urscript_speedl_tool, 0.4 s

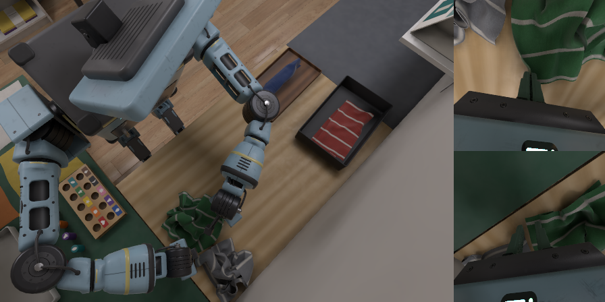R -138 981 -45, -3 100 2, -40 -3 92, 24. L -6 962 102, -1 100 0, -64 -1 76, 2. Base. Camera 1004, 0 94 33, 100 0 0

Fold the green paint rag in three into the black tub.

speedl(in_tool([-0.001, 0.008, 0.024, 0.00, 0.00, 0.00]), a=5) # right
rq_move(200) # right
speedl(in_tool([0.000, 0.000, 0.000, -0.01, -0.01, 0.01]), a=5) # left
rq_move(253) # left
set_base([0.000, 0.000, 0.000])
